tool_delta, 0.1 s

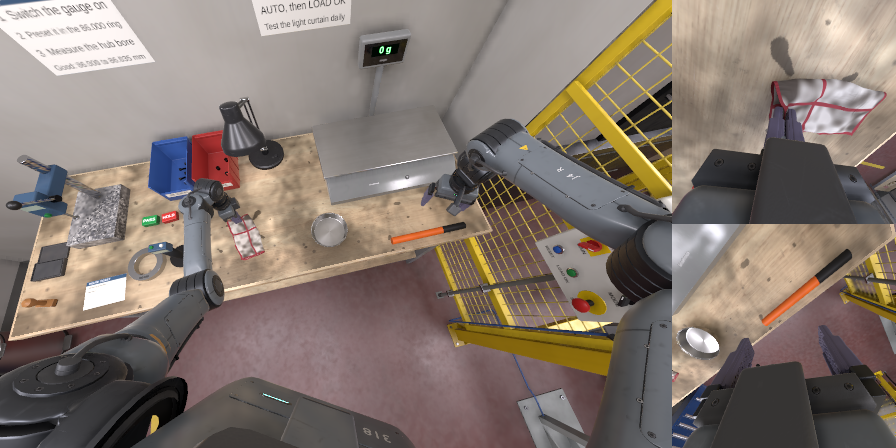R 329 634 312, 0 100 0, 96 0 -28, 94. L -409 855 355, 5 100 -8, 44 -10 -89, 6. Base. Camera 902, 0 93 36, 100 0 0

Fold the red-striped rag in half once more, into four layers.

R500500500500500500500 L499492518495500500532 B500500500
